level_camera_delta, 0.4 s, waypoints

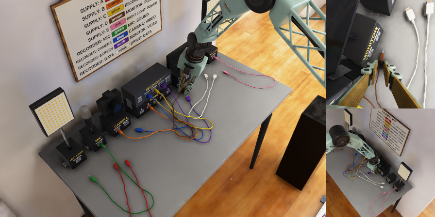R 59 1138 1179, -20 97 11, 86 23 -46, 21. Base. Camera 1168, -3 74 67, 100 4 0

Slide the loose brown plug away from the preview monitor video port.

R510500515500498500500 B500500500
